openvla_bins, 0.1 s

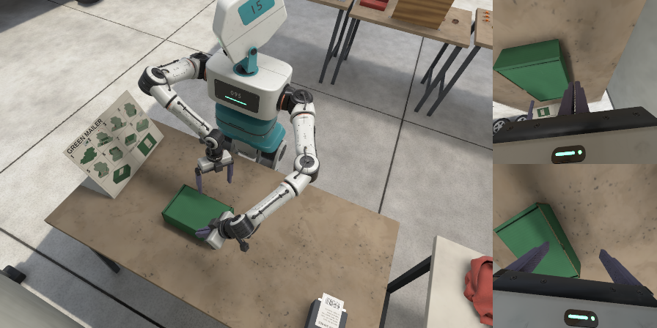R -136 92 1304, -6 72 69, 87 -30 39, 128. L -174 262 1137, -62 25 74, -45 66 -60, 4. Base. Camera 1220, 4 -60 -80

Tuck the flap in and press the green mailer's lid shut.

129 128 129 121 147 149 255 147 131 123 113 125 120 71 128 128 128
